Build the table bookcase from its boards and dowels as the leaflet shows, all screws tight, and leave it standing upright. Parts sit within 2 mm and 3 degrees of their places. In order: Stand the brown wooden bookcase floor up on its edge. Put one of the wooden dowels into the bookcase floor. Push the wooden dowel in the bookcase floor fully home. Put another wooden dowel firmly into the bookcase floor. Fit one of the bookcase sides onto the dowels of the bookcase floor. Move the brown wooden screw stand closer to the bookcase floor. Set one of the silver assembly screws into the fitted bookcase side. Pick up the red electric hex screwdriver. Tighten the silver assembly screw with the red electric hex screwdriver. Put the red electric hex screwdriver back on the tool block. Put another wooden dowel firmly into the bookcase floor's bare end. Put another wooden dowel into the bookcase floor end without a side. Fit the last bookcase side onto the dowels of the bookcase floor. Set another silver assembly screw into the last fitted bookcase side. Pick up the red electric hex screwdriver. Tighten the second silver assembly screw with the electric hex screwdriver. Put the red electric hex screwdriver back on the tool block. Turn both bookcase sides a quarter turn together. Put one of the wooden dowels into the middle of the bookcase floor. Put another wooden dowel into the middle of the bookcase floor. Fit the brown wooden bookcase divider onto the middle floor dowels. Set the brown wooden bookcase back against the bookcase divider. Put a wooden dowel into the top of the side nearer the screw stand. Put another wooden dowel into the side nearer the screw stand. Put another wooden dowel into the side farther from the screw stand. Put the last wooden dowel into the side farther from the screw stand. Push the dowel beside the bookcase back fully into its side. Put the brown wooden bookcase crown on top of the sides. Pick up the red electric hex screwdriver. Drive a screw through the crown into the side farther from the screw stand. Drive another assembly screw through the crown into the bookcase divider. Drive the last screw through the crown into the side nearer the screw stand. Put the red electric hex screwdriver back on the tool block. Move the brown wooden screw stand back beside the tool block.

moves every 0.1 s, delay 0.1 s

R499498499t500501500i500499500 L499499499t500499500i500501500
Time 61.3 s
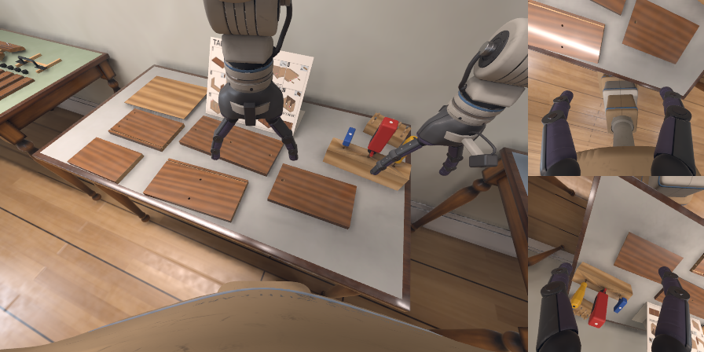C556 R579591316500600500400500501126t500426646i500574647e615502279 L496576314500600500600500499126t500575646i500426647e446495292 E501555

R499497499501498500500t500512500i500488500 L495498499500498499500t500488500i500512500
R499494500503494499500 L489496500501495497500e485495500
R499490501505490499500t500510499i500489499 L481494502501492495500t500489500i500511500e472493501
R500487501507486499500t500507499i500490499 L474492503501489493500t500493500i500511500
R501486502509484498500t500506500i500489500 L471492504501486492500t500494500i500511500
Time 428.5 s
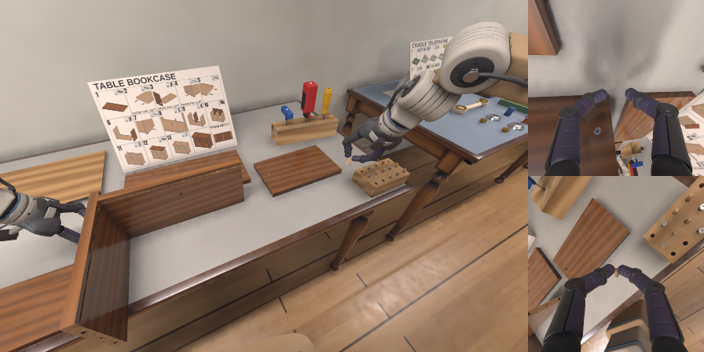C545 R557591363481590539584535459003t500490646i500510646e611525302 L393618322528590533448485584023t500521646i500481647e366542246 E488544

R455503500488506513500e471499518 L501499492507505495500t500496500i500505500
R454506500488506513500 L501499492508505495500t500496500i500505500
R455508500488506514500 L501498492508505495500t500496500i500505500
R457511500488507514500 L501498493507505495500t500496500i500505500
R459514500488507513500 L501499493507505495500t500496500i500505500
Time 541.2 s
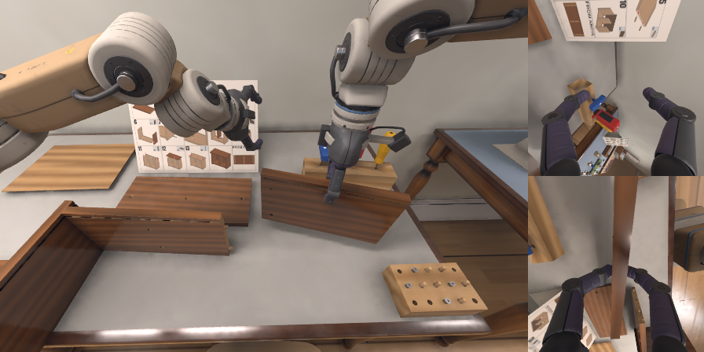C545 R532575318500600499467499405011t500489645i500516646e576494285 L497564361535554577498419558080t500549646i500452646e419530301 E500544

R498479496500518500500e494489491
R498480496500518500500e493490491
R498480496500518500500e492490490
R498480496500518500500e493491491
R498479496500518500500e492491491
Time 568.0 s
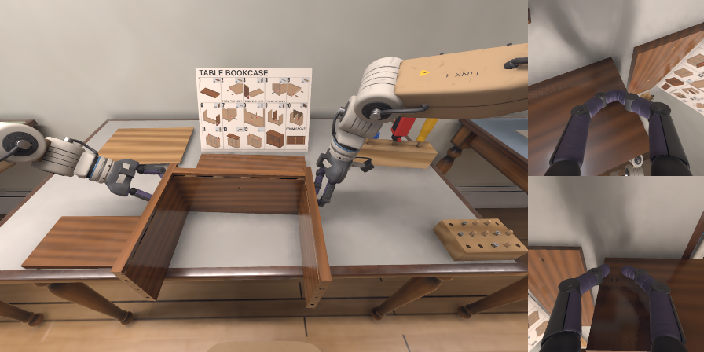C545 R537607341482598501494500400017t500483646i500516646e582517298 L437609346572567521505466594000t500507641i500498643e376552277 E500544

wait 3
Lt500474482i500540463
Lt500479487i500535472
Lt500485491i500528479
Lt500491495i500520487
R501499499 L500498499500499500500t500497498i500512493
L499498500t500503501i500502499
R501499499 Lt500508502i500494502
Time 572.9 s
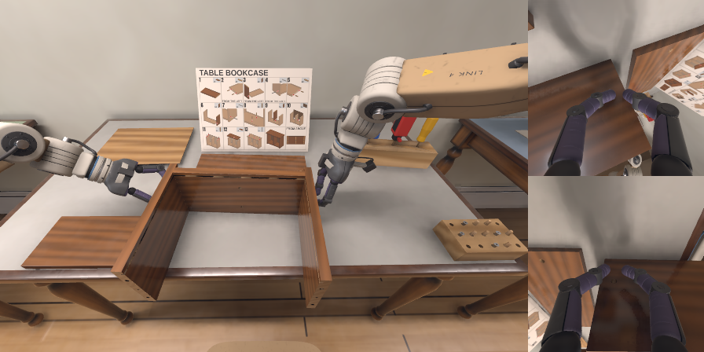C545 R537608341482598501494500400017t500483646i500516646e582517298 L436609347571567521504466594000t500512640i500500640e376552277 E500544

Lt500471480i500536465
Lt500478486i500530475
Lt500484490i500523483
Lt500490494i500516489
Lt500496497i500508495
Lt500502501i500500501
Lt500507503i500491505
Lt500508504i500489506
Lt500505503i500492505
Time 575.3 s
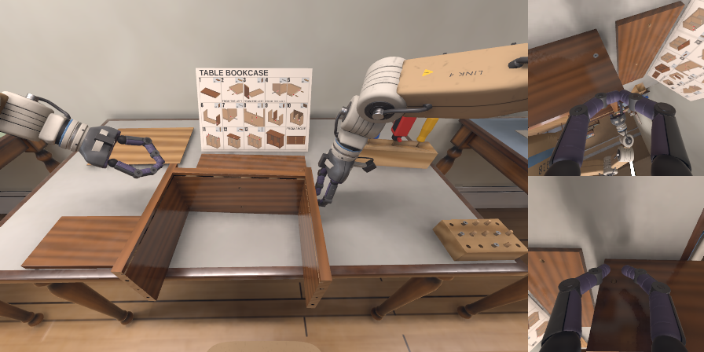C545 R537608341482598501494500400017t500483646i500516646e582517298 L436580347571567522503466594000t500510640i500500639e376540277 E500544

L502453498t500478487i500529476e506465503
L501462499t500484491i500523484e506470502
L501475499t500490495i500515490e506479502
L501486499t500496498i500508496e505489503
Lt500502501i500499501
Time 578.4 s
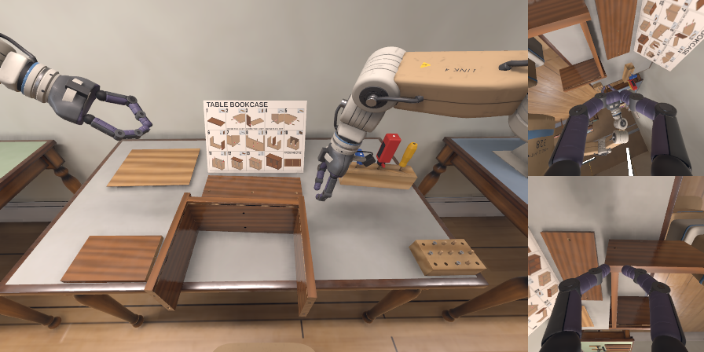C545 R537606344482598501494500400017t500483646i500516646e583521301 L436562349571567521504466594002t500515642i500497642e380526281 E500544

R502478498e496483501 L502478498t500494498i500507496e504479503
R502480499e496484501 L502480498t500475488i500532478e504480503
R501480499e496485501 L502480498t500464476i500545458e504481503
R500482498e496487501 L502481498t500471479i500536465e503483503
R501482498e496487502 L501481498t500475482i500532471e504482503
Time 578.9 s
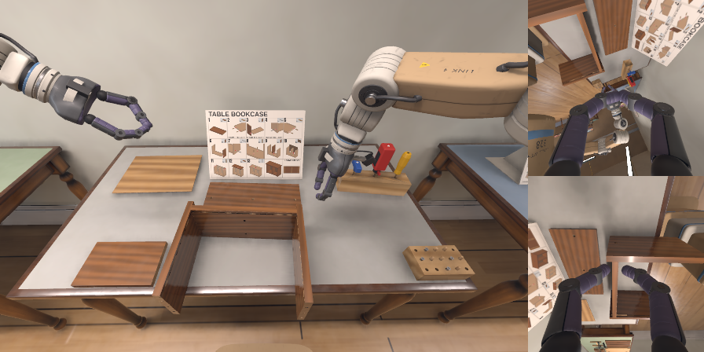C545 R537605344482598501494500400017t500483646i500516646e582522301 L436562350571567521504466594000t500510641i500501639e380526281 E500544

R502482498e496487502 L501482498t500481487i500526479e504482504
R501483498e497486502 L502483498t500487492i500519486e503483503
R501488498e497490502 L502488498t500493496i500512493e502487503
R501494498e496498502 L502493498t500498499i500504499
Lt500504501i500495503
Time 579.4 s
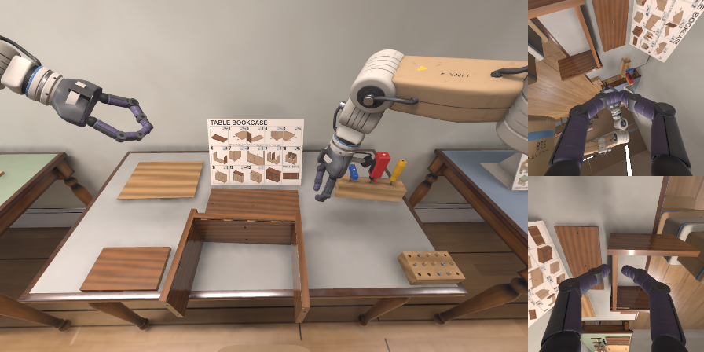C545 R537608344482598501494500400017t500483646i500516646e583526302 L436564350571567521504466594000t500511640i500500639e380529282 E500544

Lt500509503i500488506
hold
Lt500494499i500507497
Lt500475488i500532477
Lt500463476i500545457
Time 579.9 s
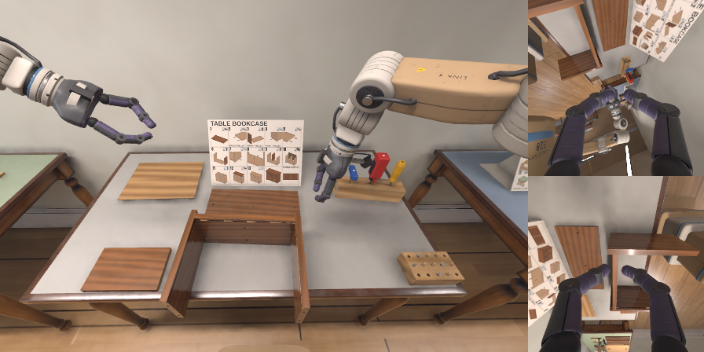C545 R537608345482598501494500400017t500483646i500516646e583526302 L436563350571567521504466594002t500514642i500496642e380529282 E500544

Lt500472481i500535467
Lt500479486i500528477
Lt500484491i500522485
Rt500495501i500505502 Lt500490495i500515491
Rt500479505i500521505 Lt500497498i500507497
Rt500460504i500541504 Lt500503500i500498501
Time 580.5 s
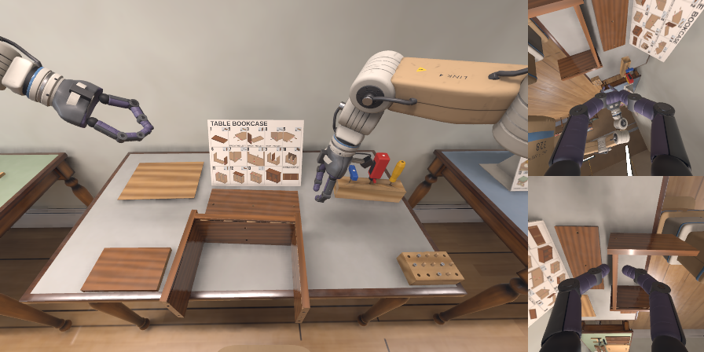C545 R537608345482598501494500400029t500476648i500522648e583526302 L436563350571567521504466594000t500511641i500500640e380529282 E500544

Rt500453499i500549499 Lt500508503i500489505
Rt500466496i500539496 Lt500508503i500489505
Rt500480495i500522495 Lt500504503i500493504
Rt500491497 Lt500500502i500499502
Lt500497501i500502501
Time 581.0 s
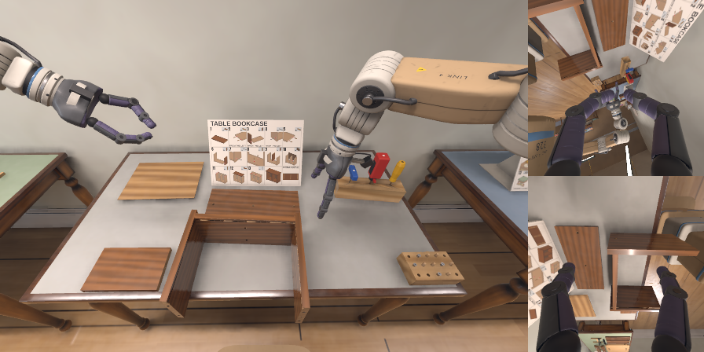C545 R537608345482598501494500400126t500427647i500573647e583526302 L436563350571567521504466594012t500519644i500490645e380529282 E500544

Lt500497500i500503500
Lt500486495i500519491
Lt500472485i500537473
Rt500501500 Lt500465476i500544457
Lt500472481i500536467
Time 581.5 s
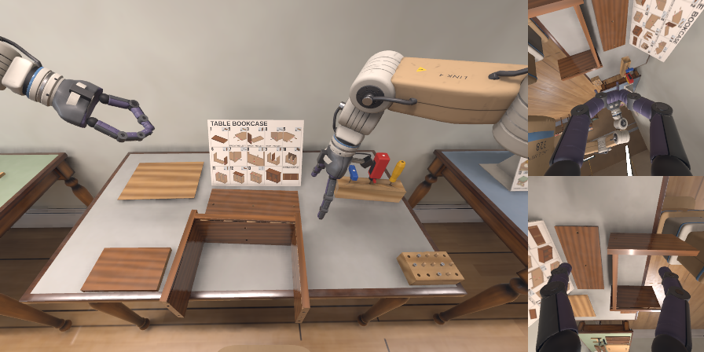C545 R537608345482598501494500400126t500425646i500574647e583526302 L436563350571567521504466594000t500509642i500500641e380529282 E500544

Lt500479486i500529476
Lt500485491i500522484
Lt500491495i500515491
R505500497t500509500i500490500 Lt500497498i500506496
R514505494500501499500t500513500i500488500 Lt500504501i500497501
R525511491500502498500t500512500i500489500 Lt500508502i500491504
R537518488500502498500t500508500i500489500
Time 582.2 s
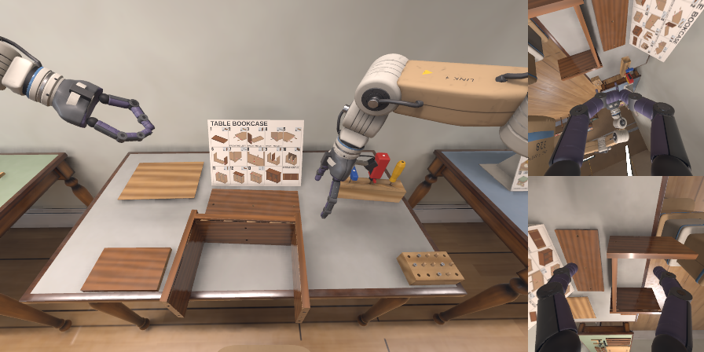C545 R543610343484599501493500400108t500438646i500562647e588527301 L436563350571567521504466594001t500514643i500497643e380529282 E500544

R544522485499502498500t500506500i500489500 Lt500492496i500510494
R547522484499503497500t500505500i500489500 Lt500474486i500533475
R546522485500503497500t500505500i500489500 Lt500464477i500544458
R546523485500503497500t500506500i500489496 Lt500472481i500536466
R547523485499503497500t500508500i500489492 Lt500478486i500530475
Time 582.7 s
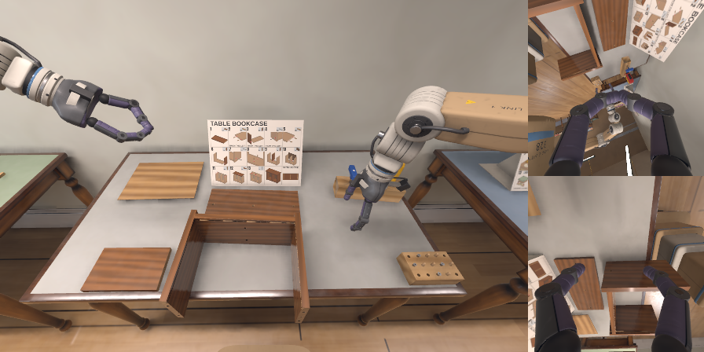C545 R567623336489599501488500401083t500447646i500546646e606534295 L436563350571567521504466594000t500509641i500500640e380529282 E500544

R545522486499503497500t500508500i500487486 Lt500484490i500524482
R546523485500503497500t500508497i500488487 Lt500490494i500516489
R546522485500503497500t500508494i500489491 Lt500496497i500508495
R546522485500503497500t500508491i500490496 Lt500502500i500499500
R546523485500502497500t500511488i500489499 Lt500508503i500490505
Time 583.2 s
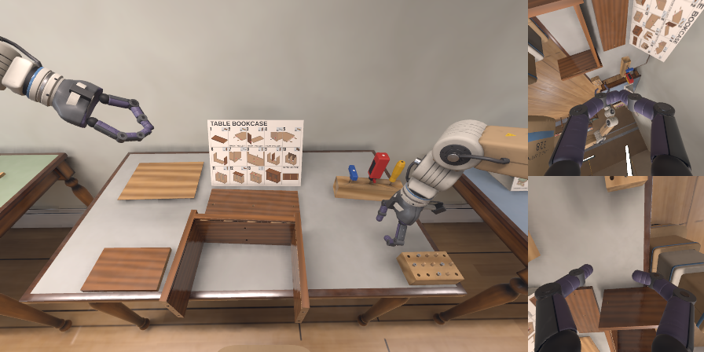C545 R591636329494600500482499402050t500460641i500527631e619540286 L436563350571567521504466594000t500512641i500499641e380529282 E500544

R546523486500502497500t500511489i500495500e513507488 Lt500509503i500489505
R546522486500503497500t500509493i500495500e512509488 Lt500502501i500497502
R545522486500503497500t500506497i500497500e510511490 Lt500482492i500524485
R543523486500503497500t500505500i500497500 Lt500467480i500542464
R536523488500503497500t500505500 Lt500468479i500541462
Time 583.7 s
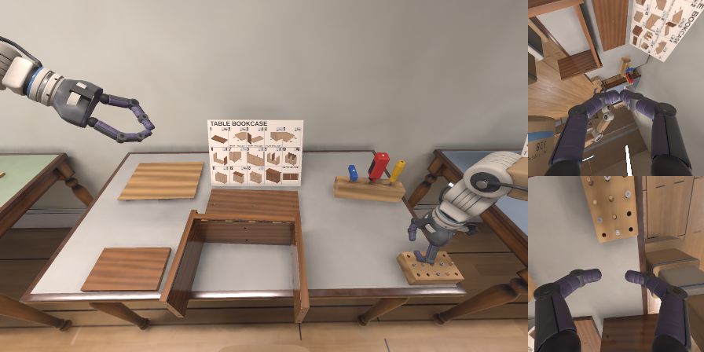C545 R615649322498600500478499402029t500474630i500519630e625545279 L436563350571567521504466594000t500510640i500500640e380529282 E500544

R522525492 Lt500475484i500533472
R509524496t500509497i500489495 Lt500481489i500526480
R502519498t500504500i500499500 Lt500487493i500520487
R500513499t500499500i500499500 Lt500493496i500512493
Rt500500501i500505502 Lt500499499i500504498
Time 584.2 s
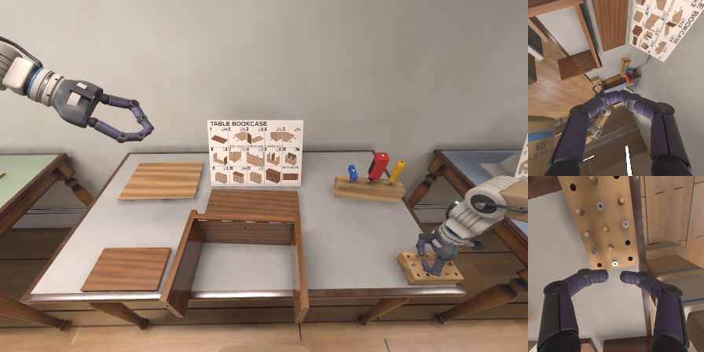C545 R621661320500600499476499403018t500481629i500515629e624553280 L436564350571567521504466594000t500511641i500500640e380529282 E500544

R499500499 Lt500505502i500495503
Lt500509503i500489505
Ri500501501 Lt500507503i500490505
Lt500492497i500510495
Lt500473486i500534475
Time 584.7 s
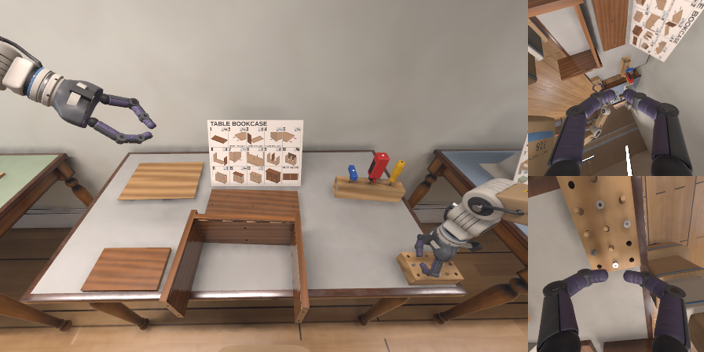C545 R621661320500600500476500403020t500481630i500518631e624553280 L436564350571567521504466594007t500517643i500493644e380529282 E500544

Lt500464476i500545457
Lt500472481i500535466
Lt500479486i500529476
Lt500485491i500522484
Lt500491494i500515490
Lt500497498i500507496
R499498498 Lt500502501i500498501
Lt500508503i500489505
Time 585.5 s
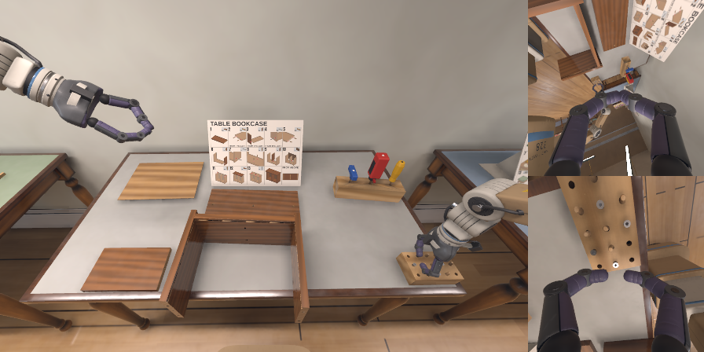C545 R621661320500600500476500403020t500482630i500518631e624553280 L436564350571567521504466594000t500512641i500499640e380529282 E500544

R499498499 Lt500508503i500489505
Lt500502501i500497502
Lt500481492i500524485
Lt500467481i500542465
Lt500468479i500540462
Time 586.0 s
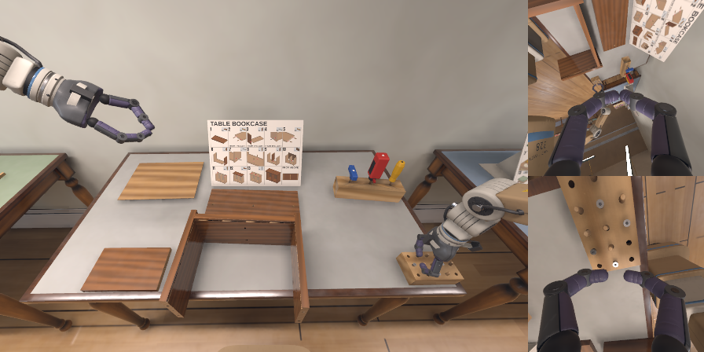C545 R621661320500600500476500403020t500482630i500518631e624553280 L436564350571567521504466594000t500510641i500500640e380529282 E500544

Lt500475484i500532473
Lt500481489i500526481
Lt500487493i500519488
Lt500493496i500511494
Lt500500499i500503499
Lt500506502i500494503
Lt500509503i500489505
Lt500505502i500492504
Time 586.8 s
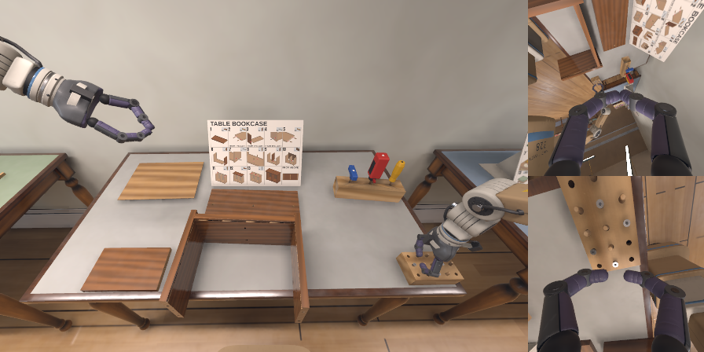C545 R621661320500600500476500403020t500482630i500518631e624553280 L436564350571567521504466594004t500516643i500495642e380529282 E500544

Lt500486493i500518488
Lt500469482i500539468
Lt500467478i500542461
Lt500475484i500533472
Lt500481488i500526480
Lt500487492i500519487
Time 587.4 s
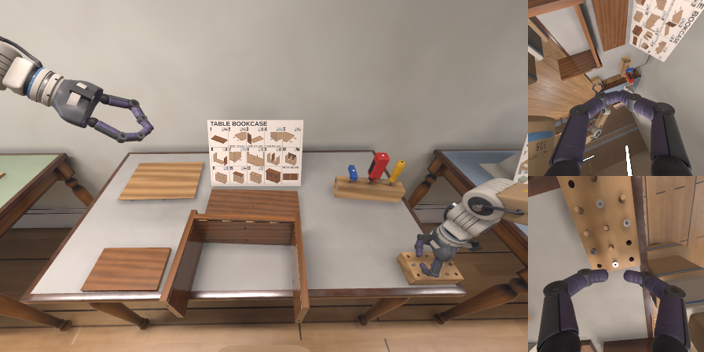C545 R621661320500600500476500403020t500482630i500518631e624553280 L436564350571567521504466594000t500511640i500500639e380529282 E500544

Lt500493496i500512493
Lt500499500i500504499
Lt500505502i500495504
Lt500509503i500488506
Li500489505
Lt500494498i500507496
Lt500475487i500533476
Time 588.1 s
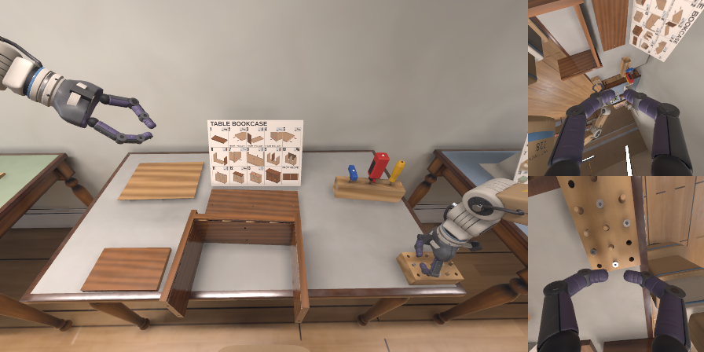C545 R621661320500600500476500403020t500482630i500518631e624553280 L436564350571567521504466594009t500518643i500492644e380529282 E500544

Lt500463476i500545457
Lt500471480i500536465
Lt500478486i500529475
Lt500484490i500523483
Lt500489494i500516489
Lt500495498i500508496
R500502499 Lt500502501i500500501
R499509500 Lt500508503i500491505
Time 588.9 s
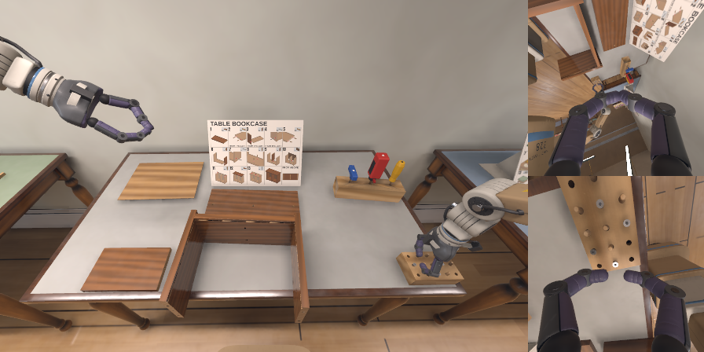C545 R621662320500600500476500403020t500482630i500518631e624553280 L436563350571567521504466594000t500512641i500499640e380529282 E500544

R499514500 Lt500509503i500489505
R500513500 Lt500500501i500499501
R500510499 Lt500480491i500525484
R500507499 Lt500466479i500542463
R499504499 Lt500470479i500538464
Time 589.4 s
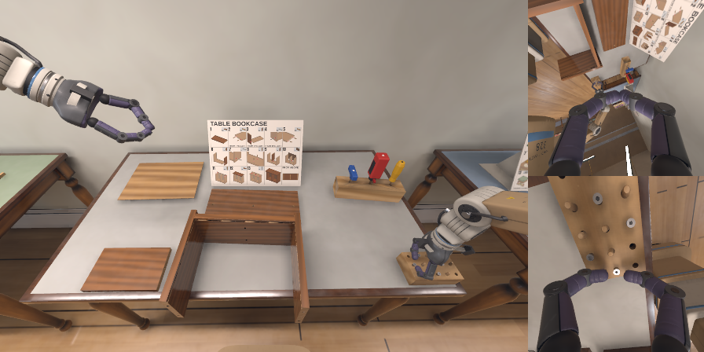C545 R621668321500600500476500403020t500482630i500518631e621558281 L436563350571567521504466594000t500510641i500500640e380529282 E500544

Lt500476484i500531473
Lt500482489i500525481
Lt500488493i500518488
Lt500494496i500510494
Lt500500499i500502500
Lt500506502i500493504
Lt500508503i500488506
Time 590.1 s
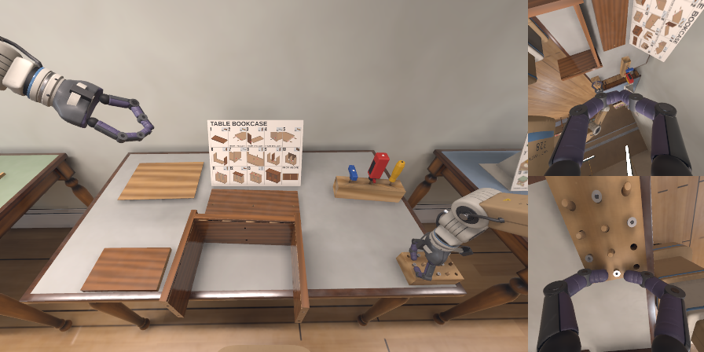C545 R621669321500600500476500403020t500482630i500518631e620559282 L436564350571567521504466594000t500514641i500499641e380529282 E500544

Rt500505501i500495500 Lt500507503
Lt500490496i500512493
Rt500504500i500495500 Lt500472485i500536472
Rt500503500i500495500 Lt500464477i500545458
Rt500503500i500495500 Lt500473483i500534469
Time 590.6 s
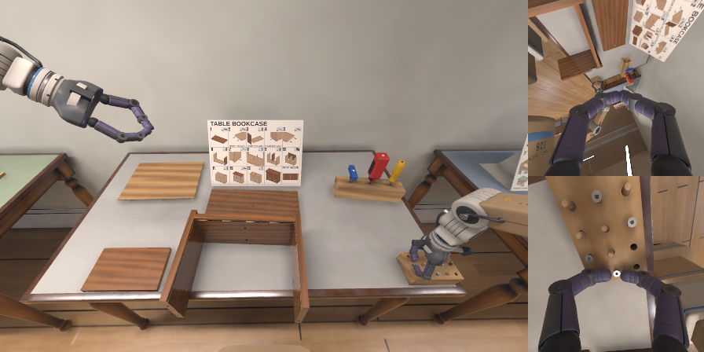C545 R621669321500600500476500403009t500487630i500512631e620559282 L436564350571567521504466594000t500510640i500500639e380529282 E500544

Rt500503500i500495500 Lt500479488i500528478
Rt500504500i500497500 Lt500485491i500521485
Rt500500499i500497498 Lt500491495i500514491
Rt500502497i500494496 Lt500497498i500506497
Lt500504501i500498502
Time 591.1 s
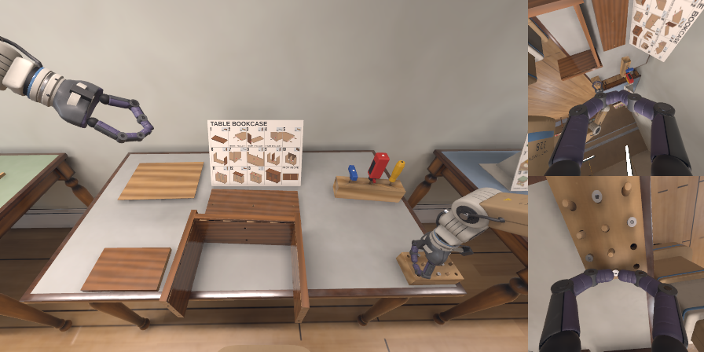C545 R621669321500600500476500403004t500489630i500509630e620558282 L436564350571567521504466594000t500511640i500500640e380529282 E500544

Rt500503499i500495498 Lt500509504i500489506
Rt500503499i500494498 Lt500508503
Rt500504498i500493497 Lt500499500i500500501
Lt500479490i500527482
Rt500505498i500492496 Lt500466479i500543462
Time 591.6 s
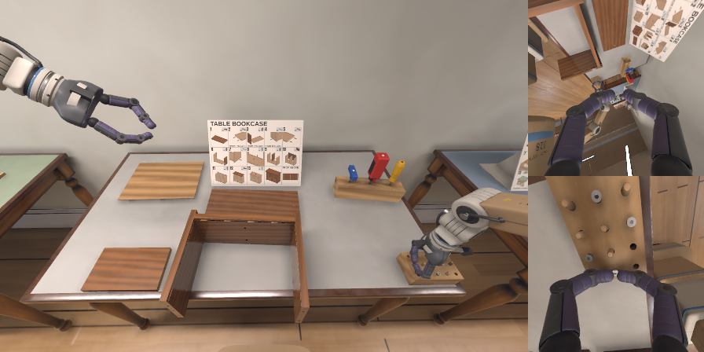C545 R621669321500600500476500403003t500489630i500509630e620558282 L436564350571567521504466594000t500512641i500499641e380529282 E500544

Rt500505497i500491495 Lt500470480i500538463
Lt500477485i500531473
Lt500483490i500525481
R500498499 Lt500489494i500518488
R500496499 Lt500495497i500510494
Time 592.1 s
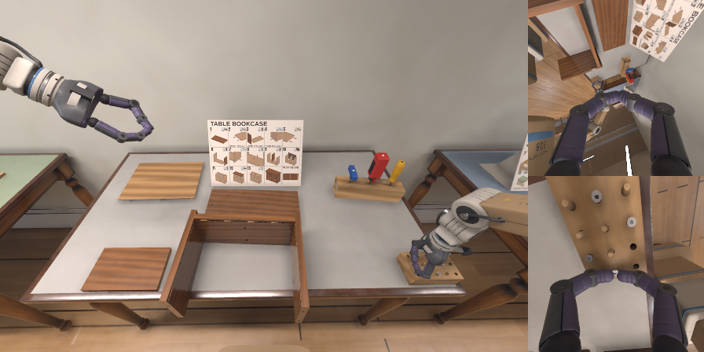C545 R621669321500600500476500403003t500489630i500509630e620558282 L436564350571567521504466594000t500510640i500500640e380529282 E500544

R500493499 Lt500501500i500502499
R500489499 Lt500507503i500493504
R500487498 Lt500509504i500489506
R500485498 Lt500506502i500493504
R500484498 Lt500485493i500519488
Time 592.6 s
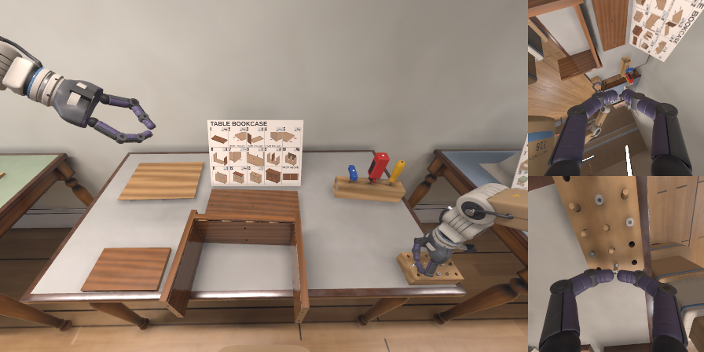C545 R621664321500600500476500403003t500489630i500509630e623555280 L436563350571567521504466594011t500519644i500491645e380529282 E500544

R500483499 Lt500468481i500540466
R500483499 Lt500466478i500542460
R499485498 Lt500475484i500533471
R499488498 Lt500481488i500526479
R500492499 Lt500487492i500520486
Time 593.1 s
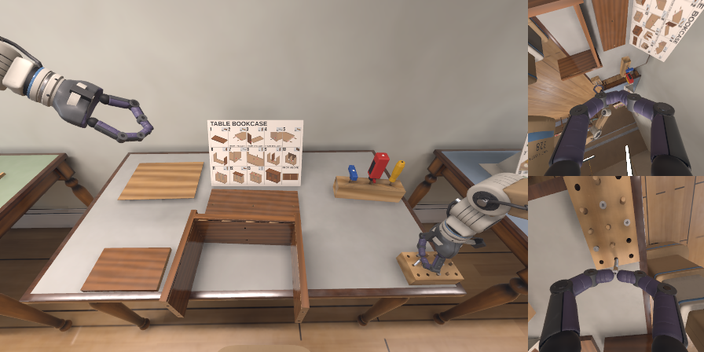C545 R621656321500600500476500403003t500489630i500509630e625550279 L436564350571567521504466594000t500510640i500500639e380529282 E500544

Lt500493496i500512493
Lt500499499i500504498
Lt500505502i500495503
Lt500509504i500489506
hold
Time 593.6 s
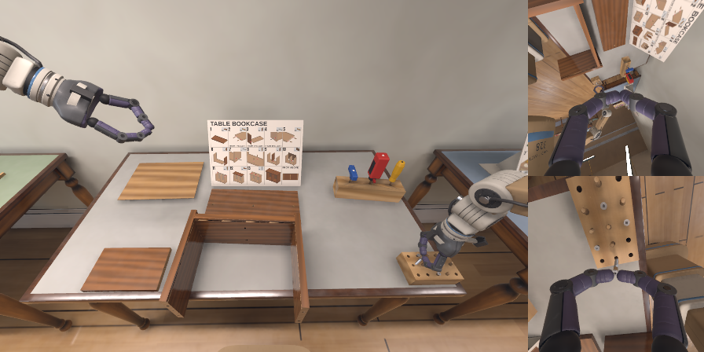C545 R621656321500600500476500403003t500489630i500509630e625550279 L436564350571567521504466594003t500516642i500496642e380529282 E500544

Lt500492497i500510495
Lt500473486i500534475
Lt500464476i500545457
Lt500473481i500535466
Lt500479486i500529476
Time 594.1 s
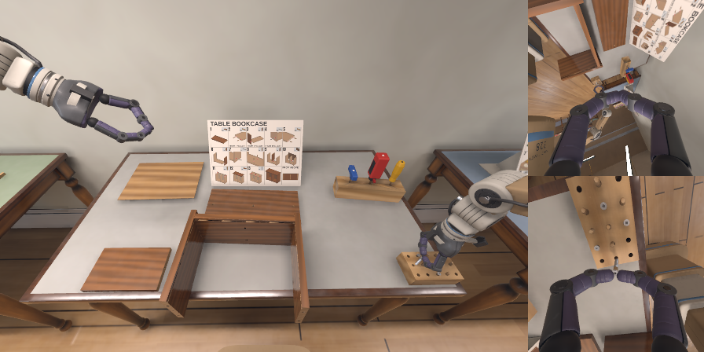C545 R621656321500600500476500403003t500489630i500509630e625550279 L436564350571567521504466594000t500511640i500500640e380529282 E500544

Lt500485491i500522484
Lt500491495i500515490
Lt500497498i500507496
Lt500503501i500498501
Lt500508503i500490505
Lt500508504i500489506
Lt500501501i500497502
Lt500481492i500524485
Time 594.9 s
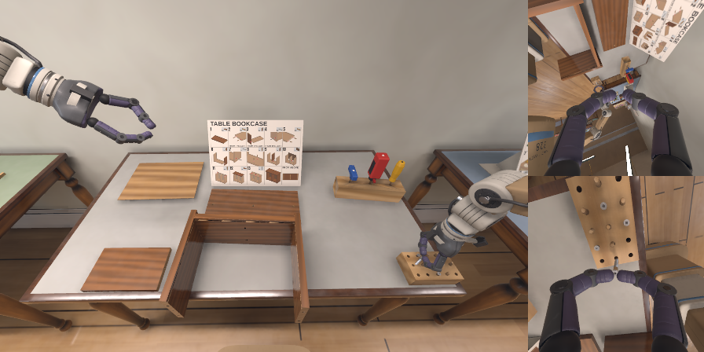C545 R621656321500600500476500403003t500489630i500509630e625550279 L436564350571567521504466594011t500519644i500491645e380529282 E500544

Lt500467480i500542464
Lt500468479i500540462
Lt500475484i500533471
Lt500481489i500527480
Lt500487493i500520487
Lt500493496i500512493
Lt500499499i500504498
Lt500505502i500495503
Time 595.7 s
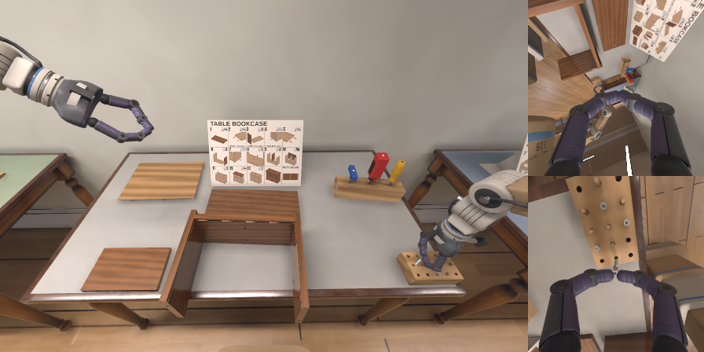C545 R621656321500600500476500403003t500489630i500509630e625550279 L436564350571567521504466594000t500511641i500500640e380529282 E500544

Lt500509503i500489505
R498497499501502501500 Li500490505
R496495499501504502500 Lt500492497i500510495
R495493500500506503500 Lt500474486i500534475
R493491501500507503500 Lt500464476i500545457
